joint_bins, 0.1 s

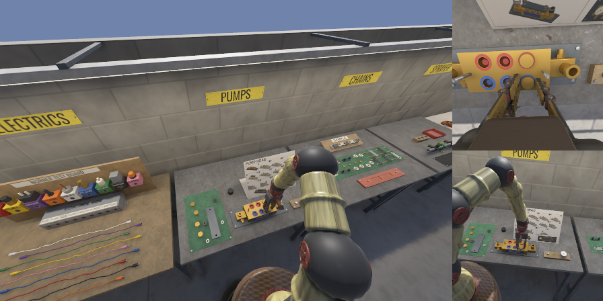R joints 7 28 42 89 0 21 -28, 546 -61 77, 0 0 -100, 35 -94 0, 37. Torso joints 415. Base. Camera 62 196 1058, 72 5 -69, 7 -100 0

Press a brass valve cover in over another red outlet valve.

128 128 128 128 128 128 128 71 128 128 128 128
